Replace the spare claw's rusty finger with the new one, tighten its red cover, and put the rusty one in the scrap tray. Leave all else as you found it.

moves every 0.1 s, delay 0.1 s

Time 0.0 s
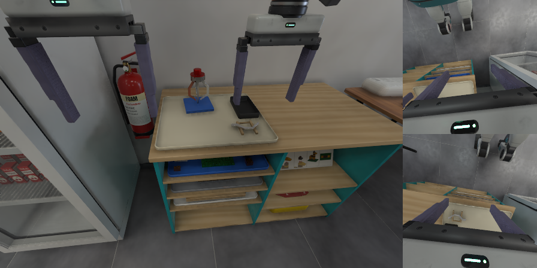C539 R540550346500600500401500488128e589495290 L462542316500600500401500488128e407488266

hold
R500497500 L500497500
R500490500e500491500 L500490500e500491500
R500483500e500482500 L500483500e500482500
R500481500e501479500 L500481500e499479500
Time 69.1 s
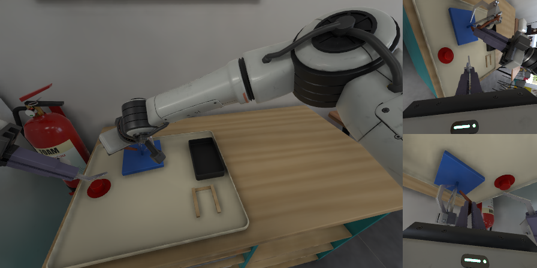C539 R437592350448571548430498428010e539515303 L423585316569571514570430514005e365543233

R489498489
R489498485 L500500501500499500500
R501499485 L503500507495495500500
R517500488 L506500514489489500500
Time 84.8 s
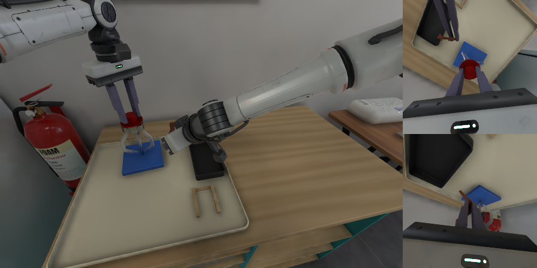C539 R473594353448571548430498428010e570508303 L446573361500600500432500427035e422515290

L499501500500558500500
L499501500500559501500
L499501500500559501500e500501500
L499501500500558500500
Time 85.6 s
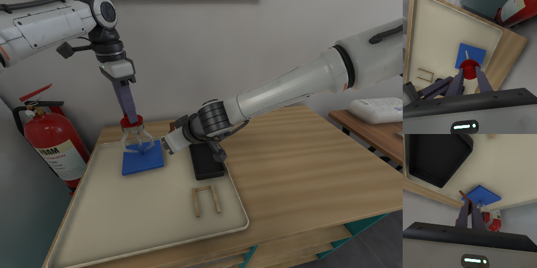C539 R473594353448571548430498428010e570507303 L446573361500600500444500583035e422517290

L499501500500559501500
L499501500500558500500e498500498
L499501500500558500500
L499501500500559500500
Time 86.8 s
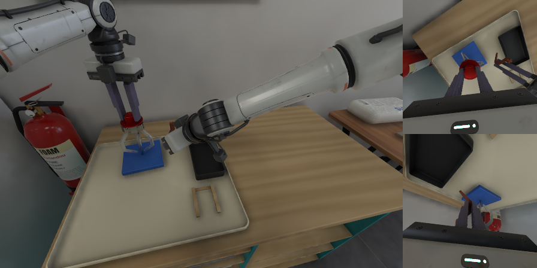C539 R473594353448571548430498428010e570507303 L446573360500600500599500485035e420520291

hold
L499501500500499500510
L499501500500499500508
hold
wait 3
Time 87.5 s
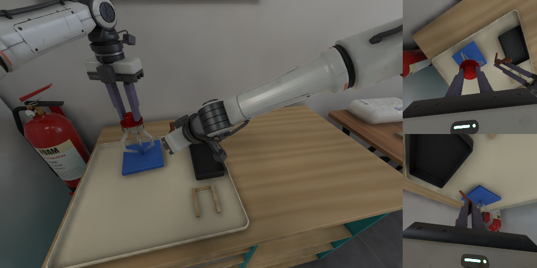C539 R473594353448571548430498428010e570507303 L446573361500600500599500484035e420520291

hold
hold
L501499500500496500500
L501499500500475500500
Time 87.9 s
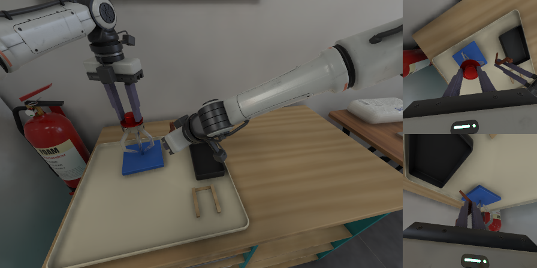C539 R473594353448571548430498428010e570507303 L445573360500600500599500485043e420520291

L501499500500453500500e501496499
L500500500500444500500
L501500500500442500500
L500501500500442500500e500498499
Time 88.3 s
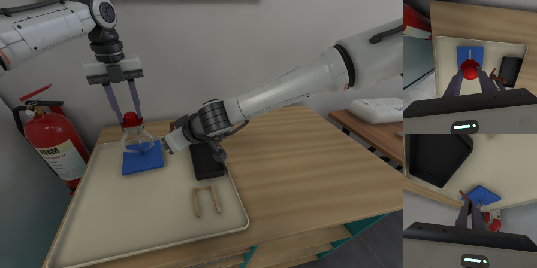C539 R473594353448571548430498428010e570507303 L445573361500600500585500552043e421519291

L500500500500442500500
L500499500500442500500
L500500500500442500500e501497499
L500501500500442500500
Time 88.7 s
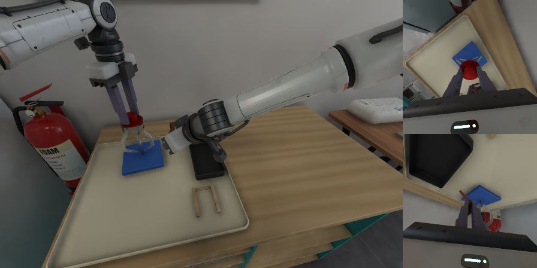C539 R473594353448571548430498428010e570507303 L445573361500600500502500600043e421518290

L500500499500442500500
L500500499500442500500e501496499
L500500500500442500500
L501499500500442499500
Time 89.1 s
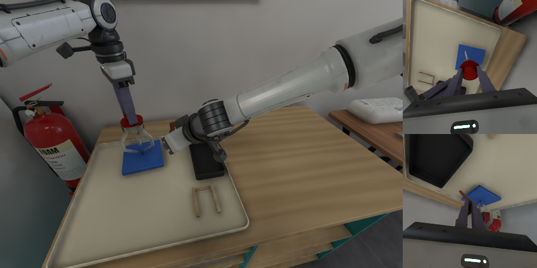C539 R473594353448571548430498428010e570507303 L445573360499600500431499572043e421517290

L500500500500442499500e501497500
L499500500500442500500
L500499500500442500500
L500500500500442500500e502497500
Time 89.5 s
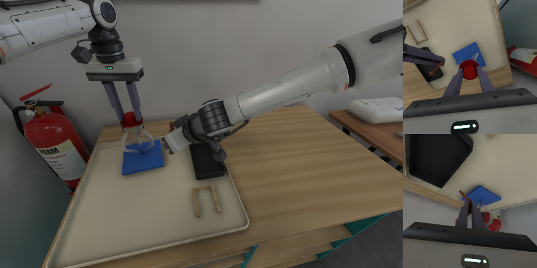C539 R473594353448571548430498428010e570507303 L446573360500600500400500492043e421516290

L500500500500442500500
L500500500500442500500
L500500500500442499500e501496499
L500501500500442499500
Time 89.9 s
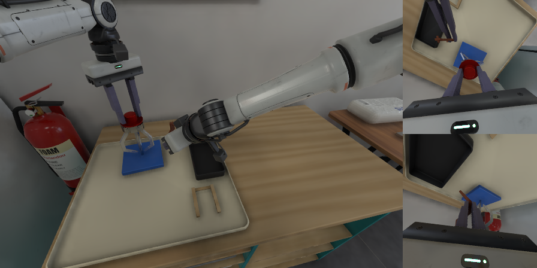C539 R473594353448571548430498428010e570507303 L445573360500600500444500417043e422515290

L500500500500446500500
L500500500500467500500
L500500500500489500500
L500499500500498500500
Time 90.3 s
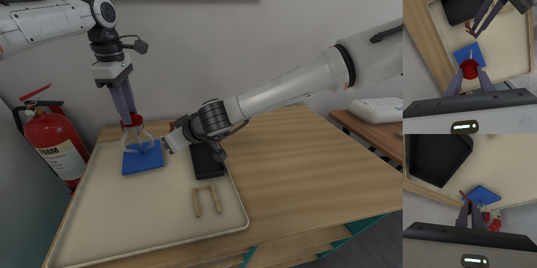C539 R473594353448571548430498428010e570507303 L445573361500600500504500400043e422514289

hold
L500500499500501500460
L500500499500501500460
L500500500500500500460
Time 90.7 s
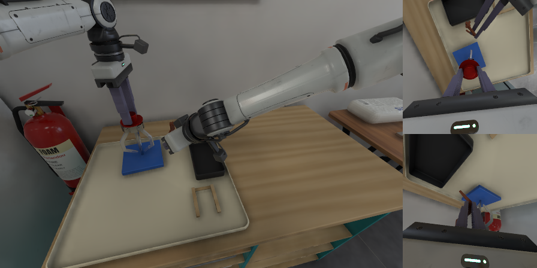C539 R473594353448571548430498428010e570507303 L446573360500600500504500400043e422514289

hold
hold
L500500500500500500465
L500500500500504500500
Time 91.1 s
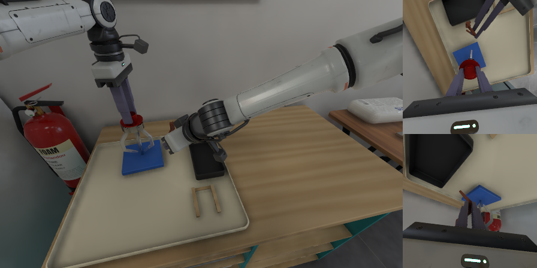C539 R473594353448571548430498428010e570507303 L446573361500600500504500400035e422514289

L500500500500525500500e500499500
L500500500500547500500
L500500500500556500500
L500500499500558500500e499502501
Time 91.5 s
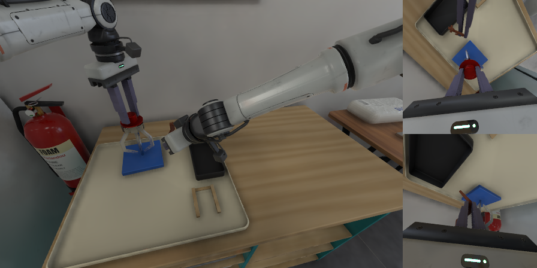C539 R473594353448571548430498428010e570507303 L446573361500600500457500410035e422514290

L500500499500558500500
L500500499500558500500
L500500499500559500500e500502502
L499500499500559500500
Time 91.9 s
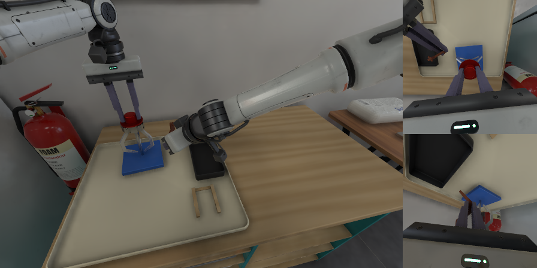C539 R473594353448571548430498428010e570507303 L446573361500600500401500488035e422516290

L499500499500558500500
L499500499500558500500e499502501
L499500499500558501500
L499500499500558501500
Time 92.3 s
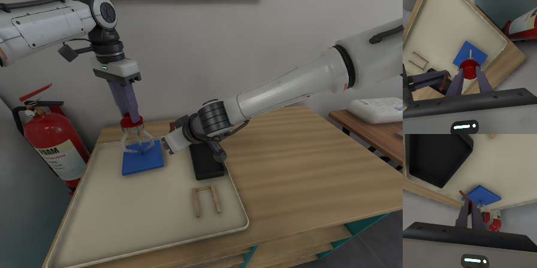C539 R473594353448571548430498428010e570507303 L446573361500600500421500562035e421517290

L499500499500558501500e500501501
L498500499500558501500
L498500500500558501500
L498500500500558500500e499501500
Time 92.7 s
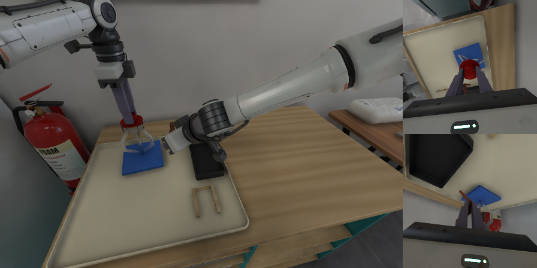C539 R473594353448571548430498428010e570507303 L446573360500600500499500600035e421518290

L498500500500558500500
L498500500500558501500
L498500500501558500500e498500500
L499500500501559500500
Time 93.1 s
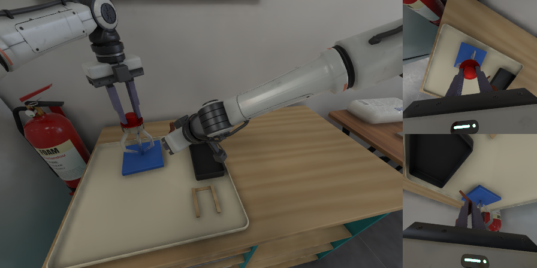C539 R473594353448571548430498428010e570508303 L446573360500600500584500555035e421519291

L499500501500558500500
L499500501500554500500
L499500501501534500500
hold
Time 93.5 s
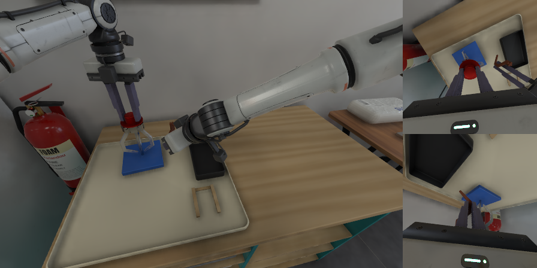C539 R473594353448571548430498428010e570507303 L446573360500600500599500487035e421520291

hold
hold
L499500501500500500510
L499500501500500500508
hold
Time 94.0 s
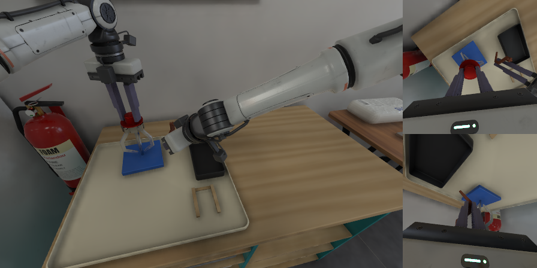C539 R473594353448571548430498428010e570507303 L446573360500600500598500482035e420520291

hold
hold
hold
L501500499500486500500e500496499
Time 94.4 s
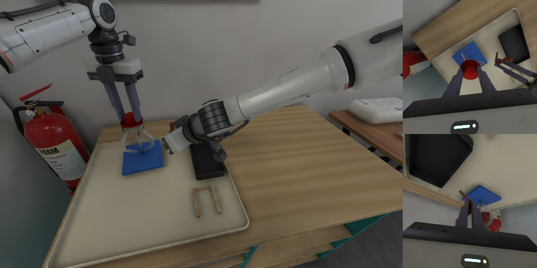C539 R473594353448571548430498428010e570507303 L445573361500600500598500482043e421520291

L501500499500462500500
L500500500500447500500
L500500501500443500500
L500500500500442500500e500496499
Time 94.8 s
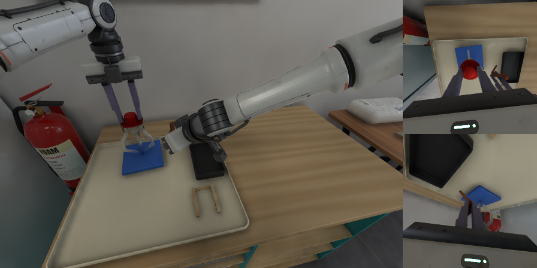C539 R473594353448571548430498428010e570507303 L445573361500600500586500551043e421519291

L500500500500441500500
L500500500500441500500
L501501500500442500500e502497500
L500500500500442500500
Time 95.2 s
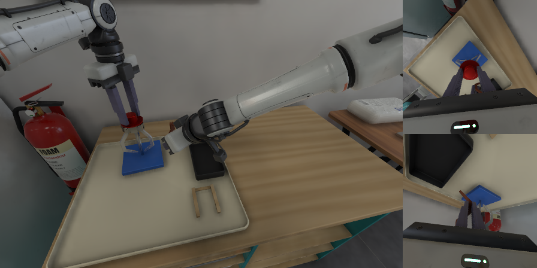C539 R473594353448571548430498428010e570507303 L446574361500600500525500597043e420519291

L500499499500442500500
L500500499500442500500e502496501
L500500500499442500500
L500499500500442500500
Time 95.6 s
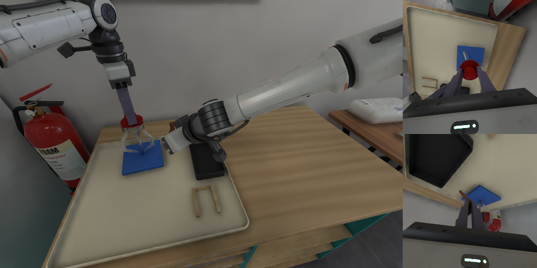C539 R473594353448571548430498428010e570507303 L446573360499600500440500580043e421517290

L500501500500442500500e501497499
L499500500500441500500
L500499500500441500500
L500500500500442500500
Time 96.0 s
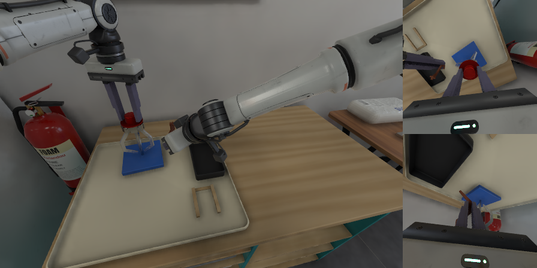C539 R473594353448571548430498428010e570507303 L446573360500600500400499492043e422516290

L500500500500442500500e501496498
L500500500500442500500
L500500500500442500500
L500501500500442500500e500496497
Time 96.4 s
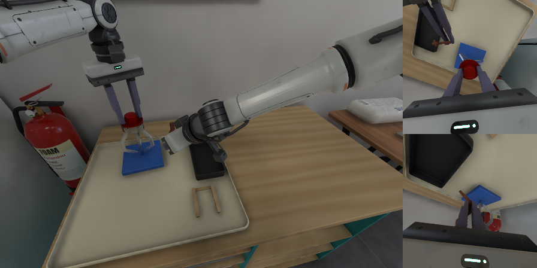C539 R473594353448571548430498428010e570507303 L445573361500600500435499424043e422515290

L500500500500442500500
L501499500501455500500
L500500500500479500500
L499500500500495500500
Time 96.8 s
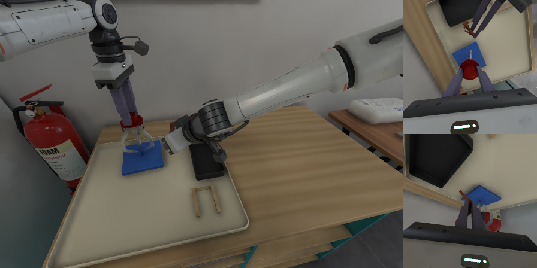C539 R473594353448571548430498428010e570508303 L446574361500600500502500400043e423514290

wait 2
L500499500500500500460
L500500500500500500460
L500500500500500500460
hold
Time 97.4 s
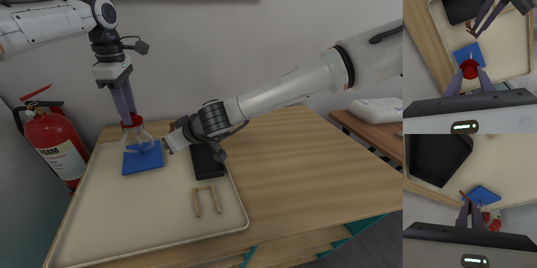C539 R473594353448571548430498428010e570508303 L446574361500600500504500400043e423514290

hold
L500500500500500500490
L500500500500514500490
L500500500500538500490
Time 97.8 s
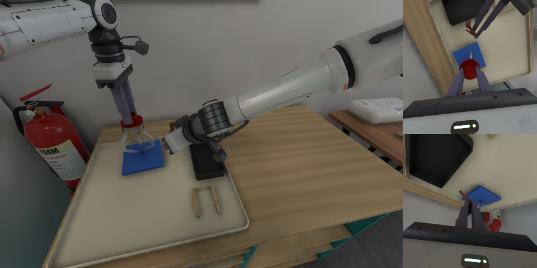C539 R473594353448571548430498428010e570508303 L446574361500600500504500400035e423514290

L500500500500553500500e499501500
L500500499500557500500
L500500499500558500500
L500500499499558500500e501503501
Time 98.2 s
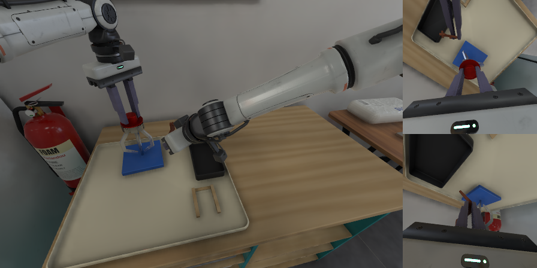C539 R473594353448571548430498428010e570508303 L446574361500600500438500422035e422515290

L500500499499558500500
L500500499500559500500
L499500499500559500500e498501500
L499500499499558500500
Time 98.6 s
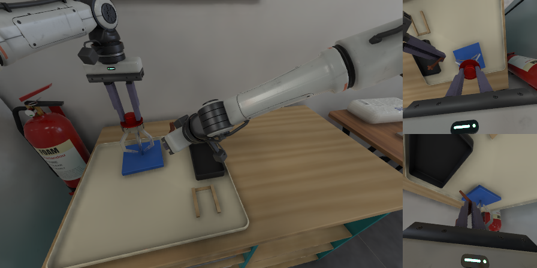C539 R473594353448571548430498428010e570507303 L446574361500600500400500500035e421516290

L499500499499558500500
L499500499500558500500e499501501
L499500499500558500500
L499500499500558500500
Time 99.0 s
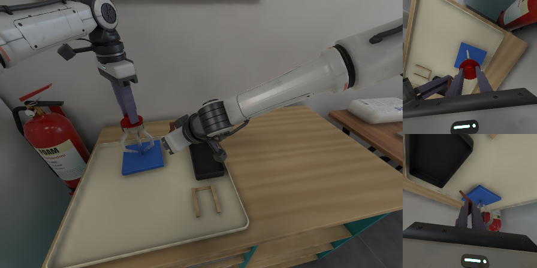C539 R473594353448571548430498428010e570507303 L446574361500600500437500578035e421517290

L498500499500558500500
L498500500500558501500e500500499
L498500500500558501500
L498500500500558500500
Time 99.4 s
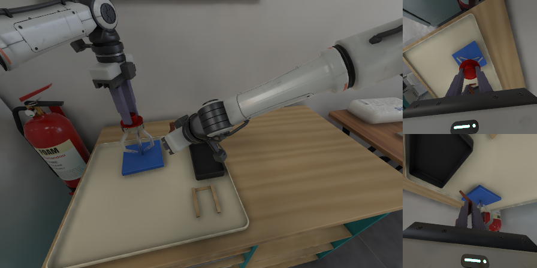C539 R473594353448571548430498428010e570507303 L446574360500600500521500598035e421518291

L498500500500558500500e498501499
L499500500501558500500
L499500501501558500500
L499500501500558500500e501501500
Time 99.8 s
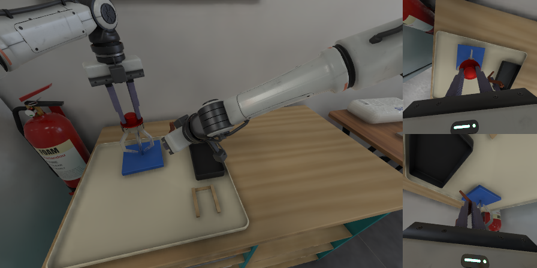C539 R473594353448571548430498428010e570507303 L446574360500600500589500545035e420519291

L499500501500545500500
L499500501500522500500
hold
hold
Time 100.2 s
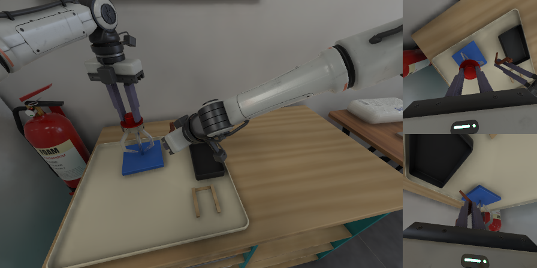C539 R473594353448571548430498428010e570507303 L446574360500600500598500483035e421520291

L499500501501499500510
L499500501501499500508
hold
hold
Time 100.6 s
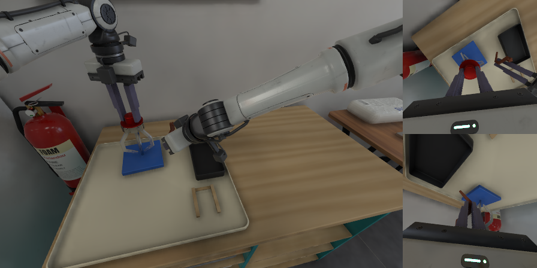C539 R473594353448571548430498428010e570507303 L446574360500600500598500482035e420520291

L500500500500496500500
L501500500500475500500
L501500500500453500500
L500500500500443500500e501497499
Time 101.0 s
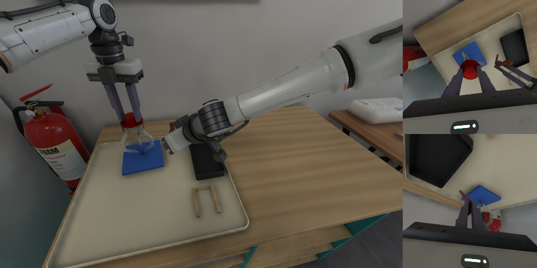C539 R473594353448571548430498428010e570507303 L445574361500600500600500499043e420520291

L500500500500442500500
L501499500500442500500
L500500500500442500500e501497500
L500501500500442500500
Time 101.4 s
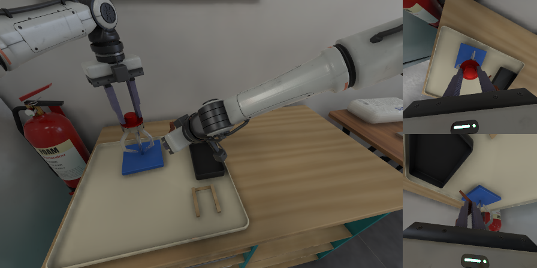C539 R473594353448571548430498428010e570507303 L446573361500600500565500576043e421519291

L500500500500441500500
L500500499500441500500e501496500
L500500499500442500500
L500499500500442500500
